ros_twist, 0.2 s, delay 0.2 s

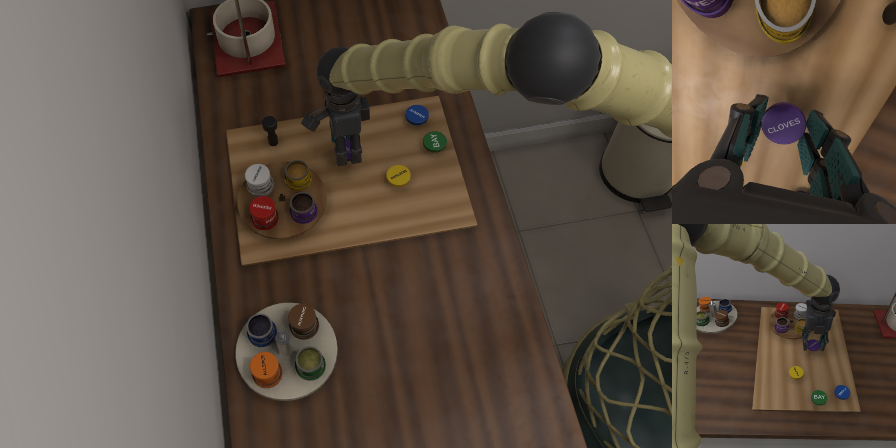R 637 -638 67, -1 0 -100, -25 -97 0, 48. Base. Camera 974 215 1341, -16 -47 -87, -91 41 -5

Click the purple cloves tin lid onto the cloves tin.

twist: {linear: {x: 0.180, y: 0.109, z: 0.079}, angular: {x: 0.00, y: 0.00, z: 0.00}}
gripper: {position: 0.035}
cmd_vel: {linear: {x: 0.000, y: 0.000}, angular: {z: 0.00}}
